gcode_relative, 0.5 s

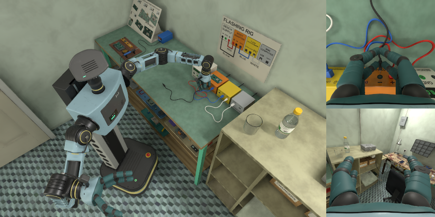R 456 -410 471, 96 28 -7, 29 -94 18, 112, tips 19 -66 131, 19 66 131, -19 66 131, -19 -66 131. L 476 495 56, -5 -8 -100, -87 49 0, 0, tips 19 3 131, 19 -7 132, -19 -10 131, -19 9 131. Base. Camera 686 -510 1157, -29 53 -80, 92 39 -7

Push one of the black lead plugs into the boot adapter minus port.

T2 G91 G1 X5.2 Y8.2 Z0.5 A0.0 B0.1 C-1.1 S0.0
